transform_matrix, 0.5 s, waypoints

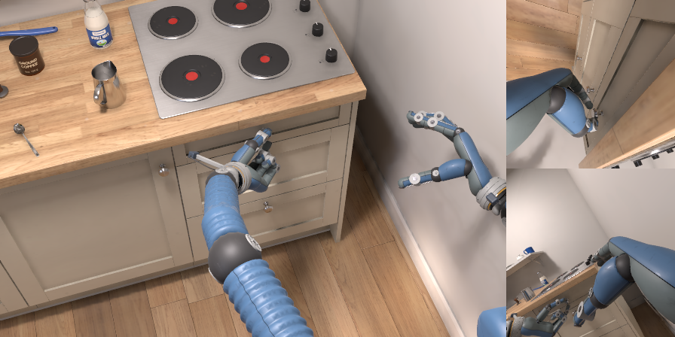R 766 -165 938, 55 79 -26, 82 -46 35, 154, tips 26 -17 196, 37 167 199, 7 168 200, -22 168 194. L 1026 155 793, 70 -72 2, 0 4 100, 14, tips 26 -46 196, 29 -103 198, 11 -70 116, -18 -65 104. Camera -229 520 2385, 59 -15 -80, -29 -96 -3
right matrix: -0.158 0.817 0.554 0.766 0.409 -0.457 0.790 -0.165 0.899 0.351 -0.262 0.938; gripper: 0.154; thumb: 0.026 -0.017 0.196; index: 0.037 0.167 0.199; middle: 0.007 0.168 0.200; ring: -0.022 0.168 0.194
left matrix: 0.718 0.004 0.696 1.026 0.695 0.038 -0.718 0.155 -0.029 0.999 0.025 0.793; gripper: 0.014; thumb: 0.026 -0.046 0.196; index: 0.029 -0.103 0.198; middle: 0.011 -0.070 0.116; ring: -0.018 -0.065 0.104

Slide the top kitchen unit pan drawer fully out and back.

right matrix: -0.159 0.818 0.553 0.766 0.408 -0.456 0.791 -0.165 0.899 0.352 -0.261 0.939
left matrix: 0.707 -0.006 0.707 1.052 0.707 0.035 -0.706 0.153 -0.020 0.999 0.029 0.794; gripper: 0.000; thumb: 0.030 -0.076 0.187; index: 0.033 -0.076 0.190; middle: 0.011 -0.070 0.109; ring: -0.018 -0.066 0.097
